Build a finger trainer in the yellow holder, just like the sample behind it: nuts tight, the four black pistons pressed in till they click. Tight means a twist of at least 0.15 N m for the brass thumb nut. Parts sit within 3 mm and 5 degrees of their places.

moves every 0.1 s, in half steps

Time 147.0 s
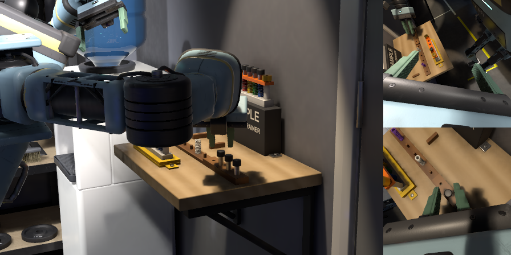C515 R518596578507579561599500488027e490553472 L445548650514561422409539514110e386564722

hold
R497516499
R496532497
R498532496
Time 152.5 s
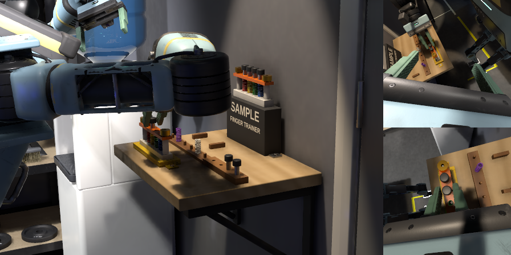C515 R479592611476579556592500539027e506550505 L445548650514561422409539514110e386565722

R498498501
hold
R502494499
R510476493
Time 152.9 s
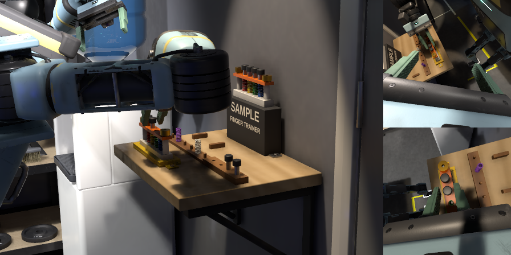C515 R479591611477579556592500539027e506549505 L445548650514561422409539514110e387565722

R519458484500502500500
R540468463500514500500
R561490442500524500500
R574504428500528500500
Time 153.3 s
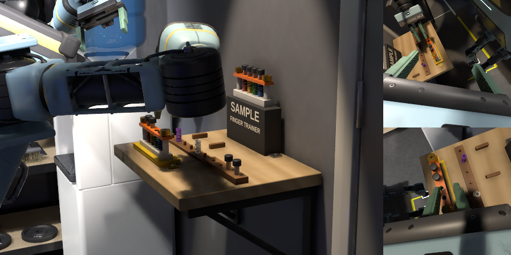C515 R489586601484579559596500527027e503547495 L445548650514561422409539514110e387565722

R578508427500528500500e464506417
R580506426500528500500e461504423
R580506426500528500500e460510431
R580506426500528500500e460508441
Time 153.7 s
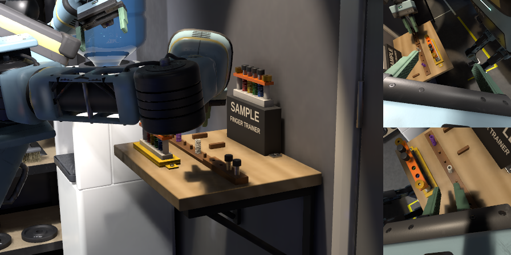C515 R506587584496579561600500506027e494549478 L445548650514561422409539514110e387565722

R578508427499528498500
R572514434499526498500
R560522444500522500500
R537534466500512500500
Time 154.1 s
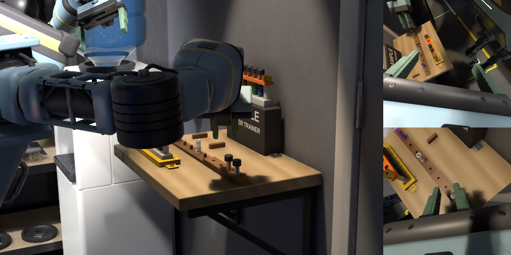C515 R521591570508579561599499488027e487551468 L445548650514561422409539514110e386565722

R514544487500504500500
R503532496
R500512500
hold
hold
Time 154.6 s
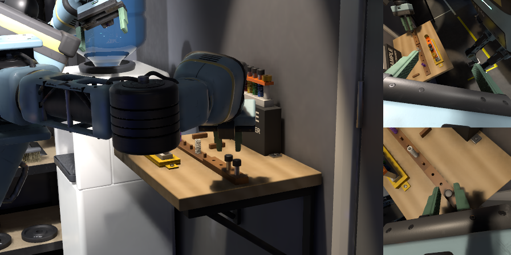C515 R522596570508579561599499488027e486554467 L445548650514561422409539514110e386565722

R499516498
R499532494
R498532496
R499522498
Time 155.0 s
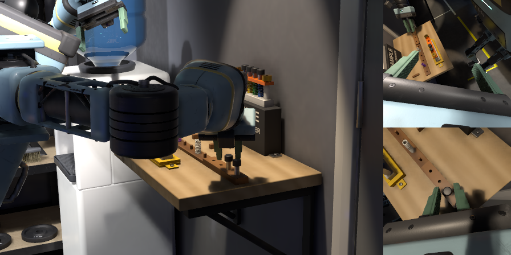C515 R521601569508579561599500488027e485555466 L445548650514561422409539514110e386565722

R500512500
hold
hold
R500500500500500500473
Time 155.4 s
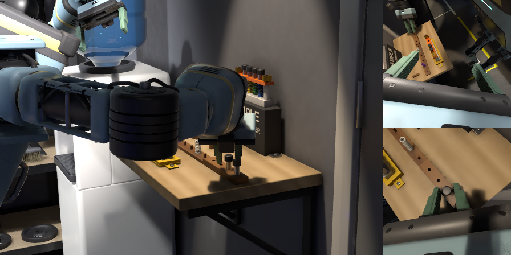C515 R521603569508579561599499488027e485556466 L445548650514561422409539514110e386565722

hold
hold
hold
R500496500
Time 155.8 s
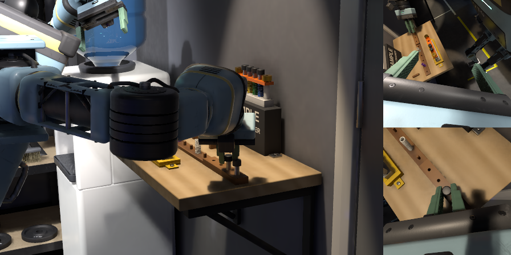C515 R521603569508579561599499488016e485556466 L445548650514561422409539514110e386565722

R500484500
R498466501
R494440505
R487422511e505470506
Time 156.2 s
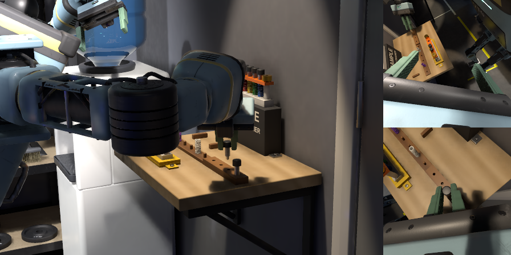C515 R521593570508579561599499488016e485554466 L445548650514561422409539514110e386565722

R471428523500492500500
R453446536498480501500
R439466548498472501500
R427480555500466500500
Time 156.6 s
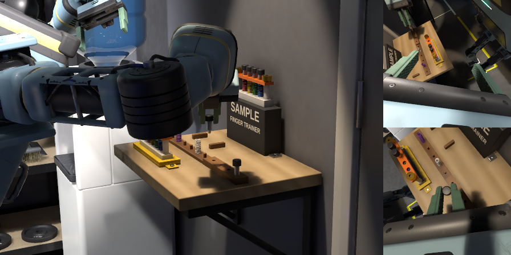C515 R510582578498580561600499503016e489549471 L445548650514561422409539514110e386565722

R417488562502462499500e534488548
R412492565500462500500e538484560
R412492565500464500500e539488566
R418494560501468502500e535494568
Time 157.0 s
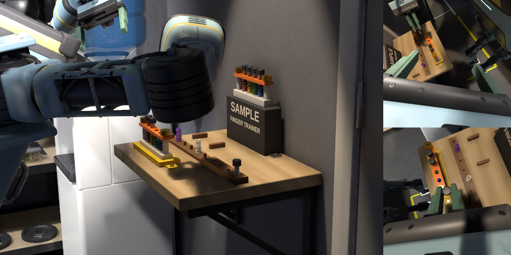C515 R491581593482580558595499531016e497546483 L445548650514561422409539514110e387565722

R444506540501478502500e524500549
R470516521502488499500e511504523
R488514508
R496506502500498500500
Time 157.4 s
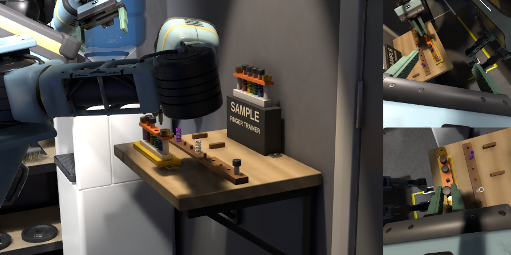C515 R484583597477579557592499539016e501547490 L445548650514561422409539514110e387565722

hold
hold
hold
R493502517
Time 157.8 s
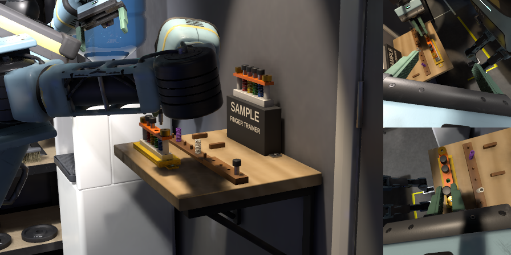C515 R484583598477579556592499539016e501547491 L445548650514561422409539514110e387565722

R486504536
R485512538
R488520530
R494526516
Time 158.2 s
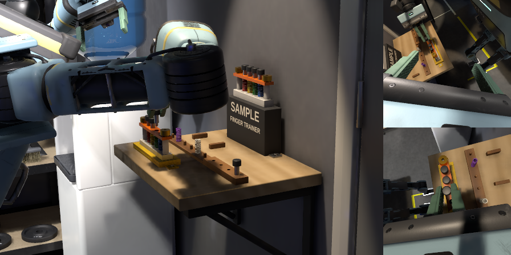C515 R481586605477580556592499539016e504547498 L445548650514561422409539514110e387565722

R497526504
R499522498
R500518500
R500510500
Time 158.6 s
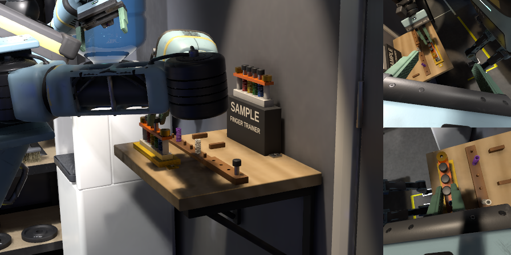C515 R481591605477579556592499539016e504549499 L445548650514561422409539514110e387565722

hold
hold
R500506500
R500512500
R500514500
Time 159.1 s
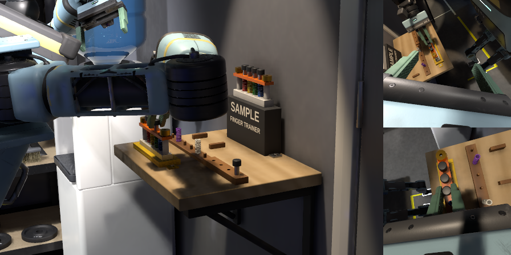C515 R481592605477579557592499539016e504550499 L445548650514561422409539514110e387565722

R500518500e500500500
R500522500498500501500
R500524500
hold
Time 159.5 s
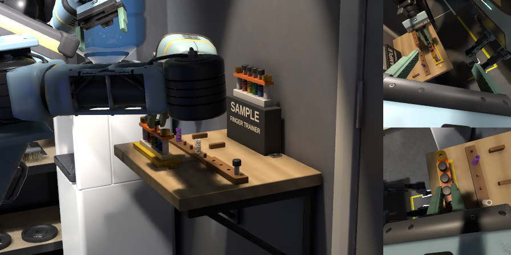C515 R482592605477578558592498539016e504550498 L445548650514561422409539514110e386565722

hold
hold
R498512501
R498504501496500500511
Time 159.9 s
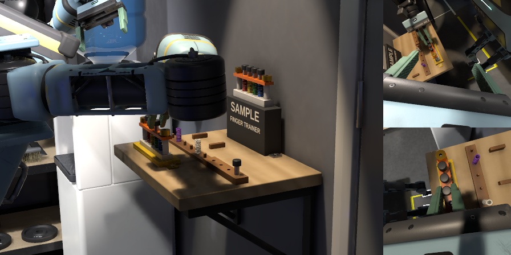C515 R482592605477579557592499539016e504550498 L445548650514561422409539514110e386565722

R498502501
hold
hold
R501494497
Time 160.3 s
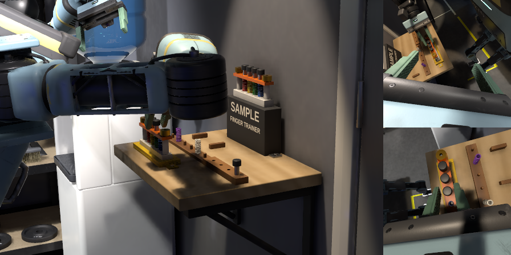C515 R481592605477579556592499539027e504550499 L445548650514561422409539514110e386565722

R507476492
R517460485500502500500
R533470468500512500500
R551488453500522500500
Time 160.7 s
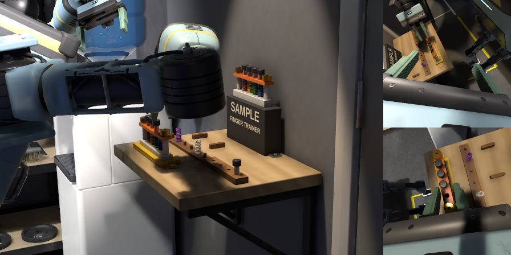C515 R487586600480579558594499533027e502548494 L445548650514561422409539514110e386565722

R562500441500528500500
R568504434500528500500e464504431
R570506433500528500500e461500432
R570504433500528500500
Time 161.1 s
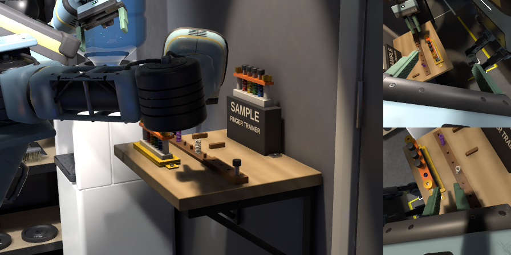C515 R501587585493579561599499512027e495548479 L445548650514561422409539514110e387565722

R572504432500528500500
R572508432500528500500
R572506432500528500500
R570506433500528500500
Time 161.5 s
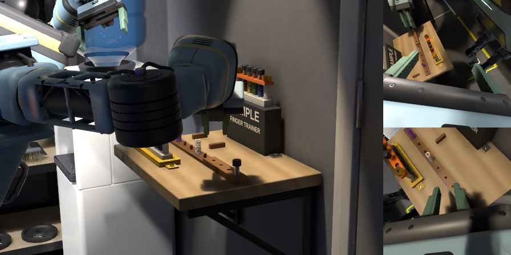C515 R517588570506579561600500491027e486551467 L445548650514561422409539514110e386565722

R559514443500524500500
R543526457498520501500
R525536474
R513538489499504498500
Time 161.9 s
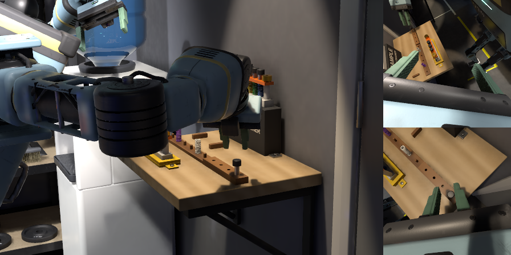C515 R525594562513579560598500479027e481553462 L445548650514561422409539514110e386565722

R505526496
R500512500500500500500
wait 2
R500500500
hold
R499502498
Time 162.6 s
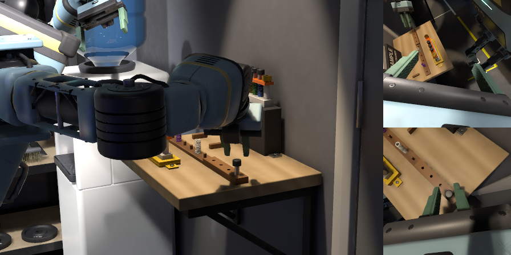C515 R525596561513579560598500479027e481554462 L445548650514561422409539514110e386565722

R500516496
R499530494
R500530496
R499522498
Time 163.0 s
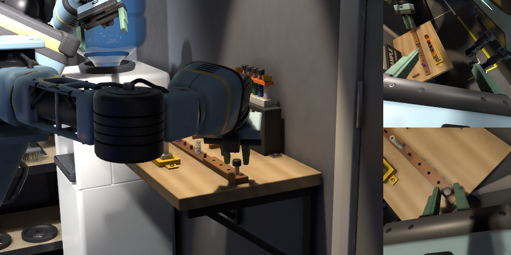C515 R525601561513579560598500479027e481555462 L445548650514561422409539514110e386565722

hold
R500504500
R500500500
R500500500500500500473
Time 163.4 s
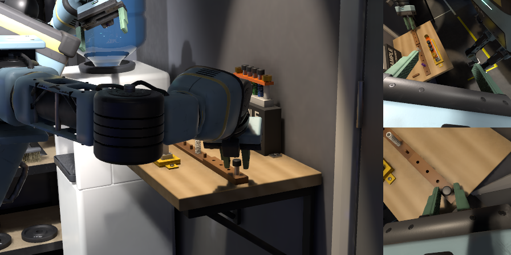C515 R525603560513579560598500479027e481556461 L445548650514561422409539514110e386565722

hold
hold
hold
R500492500
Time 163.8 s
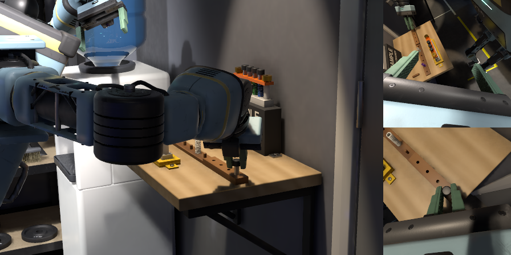C515 R525603560513579560598500479016e481556461 L445548650514561422409539514110e386565722

R500476500
R495456504
R486436513e506478504
R472438525500492500500e508478507
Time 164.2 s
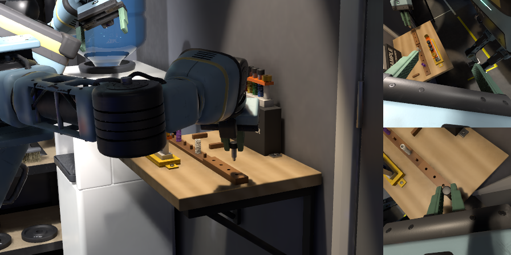C515 R523592562513579560598499480016e481553462 L445548650514561422409539514110e387565722

R457458534500478500500e516486515
R443478543500468500500e522490523
R430488554498464501500e530492530
R425486561500464500500
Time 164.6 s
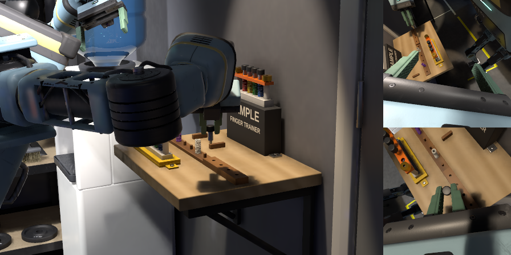C515 R510587573499580561600499503016e486550467 L445548650514561422409539514110e387565722

R421486563500464500500
R421488561500464500500
R422488560500464500500
R432488553501468502500e534486552
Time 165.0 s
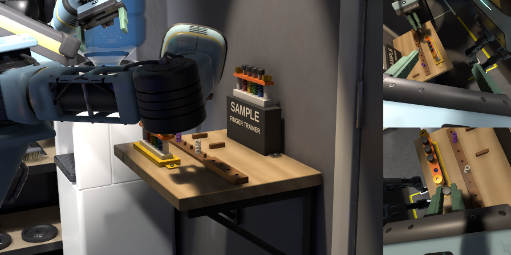C515 R493584587483580558595499530016e494549478 L445548650514561422409539514110e387565722

R449492541501476502500
R467494525500484500500
R486496511
R497498504
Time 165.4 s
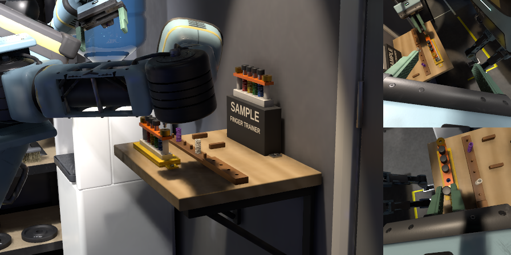C515 R487583591477580556592499539016e498547485 L445548650514561422409539514110e387565722

hold
hold
R493502517
R486504536
R485512538
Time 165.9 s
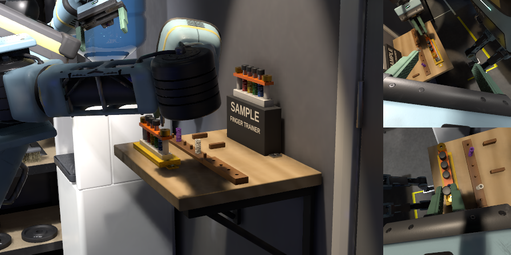C515 R485584596477580556592499539016e500546489 L445548650514561422409539514110e387565722

R490520529
R494526514
R497528504
R498522501
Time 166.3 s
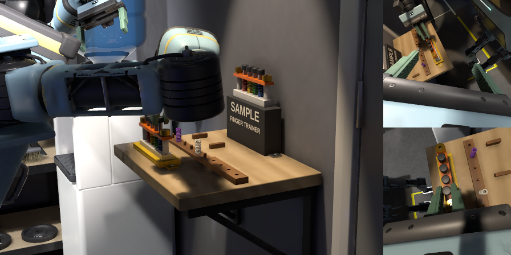C515 R484589599477580556592499539016e502548493 L445548650514561422409539514110e387565722

R500516500
R500510500
hold
hold
R500506500
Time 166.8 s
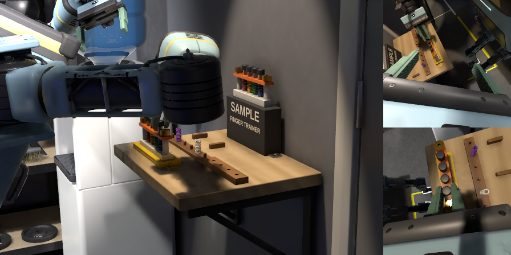C515 R484591599477580556592499539016e502550493 L445548650514561422409539514110e387565722

R500512500
R500514500
R499518498
R500522500
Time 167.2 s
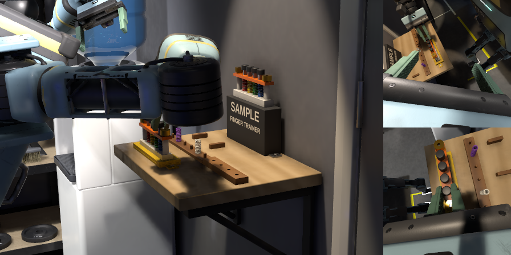C515 R484592599477579557592499539016e502551492 L445548650514561422409539514110e387565722

R500524500
hold
hold
R499512498
R499502498496500500511e501488502
